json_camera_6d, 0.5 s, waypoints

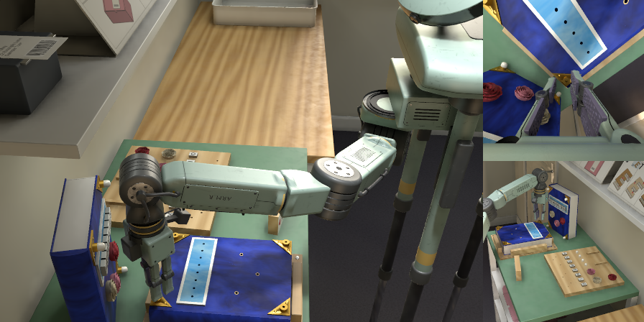R -163 232 969, 1 81 58, 66 43 -61, 26. Base. Camera 867, -1 -81 -58
{"arm": {"position": [-0.163, 0.232, 0.969], "rotation": [0.748, -0.389, 0.538, 0.664, 0.430, -0.612], "gripper": 0.026}, "base": [0.000, 0.000, 0.000]}

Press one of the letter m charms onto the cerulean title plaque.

{"arm": {"position": [-0.172, 0.105, 1.118], "rotation": [0.390, -0.533, 0.751, 0.921, 0.221, -0.321], "gripper": 0.034}, "base": [0.000, 0.000, 0.000]}
